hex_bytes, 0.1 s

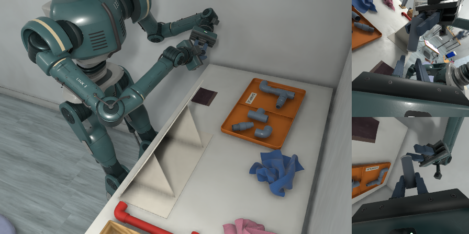R 57 687 1155, 52 42 74, -41 -64 65, 26. L 43 730 1224, -31 42 -85, -91 -40 14, 28. Base. Camera 1726, -5 66 75, 100 7 0

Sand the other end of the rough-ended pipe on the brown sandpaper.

8777B686E83A820742FFF7737A6835810760890BF7800800800
